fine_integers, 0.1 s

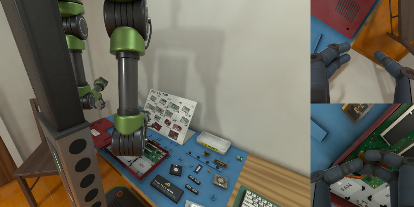R 283 -33 25, 0 0 -100, -64 -77 0, 0, tips 0 -8 127, 12 12 131, -12 -2 126. L 265 489 108, 0 0 -100, -50 87 0, 42, tips 0 30 146, 12 -29 146, -12 -29 147. Base. Camera -245 -623 652, 68 61 -41, 67 -74 0
28322,-3291,2467,29521,-10615,30,0,0,-759,12731,1151,1238,13145,-1152,-175,12612,26526,48885,10781,8122,-30346,9,4203,0,3016,14553,1151,-2900,14650,-1152,-2894,14664,0,0,0

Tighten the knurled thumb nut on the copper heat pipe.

28281,-3419,2413,29484,-10707,19,0,0,-859,12731,1151,1138,13145,-1152,-75,12612,26504,48881,10785,8122,-30344,0,4214,0,3055,14545,1151,-2960,14658,-1152,-2952,14672,-1,-7,0
